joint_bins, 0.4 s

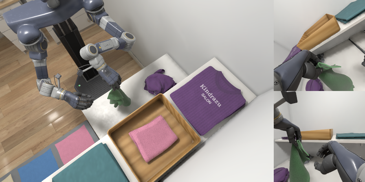R joints 47 37 -41 110 63 -59 23, 545 -123 375, 31 76 -57, 89 -2 46, 24, tips 15 29 124, 21 67 126, 4 68 125, -13 68 122, -28 71 109. L joints 4 88 -57 80 32 -108 63, 582 18 418, 17 4 -98, -96 -21 -17, 0, tips 16 -42 122, 22 -59 126, 4 -57 125, -13 -52 122, -28 -54 110. Torso joints 600. Base. Camera 963 -87 1286, -30 21 -93, 58 81 0

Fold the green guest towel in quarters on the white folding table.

99 130 131 111 112 157 157 70 128 128 128 128 129 127 128 128 128 128 128 128 128 128 128 119 129 125 118 120 117 143 0 128 128 128 128 128 128 128 128 128 128 128 128 128 128 128 128 128 128 128
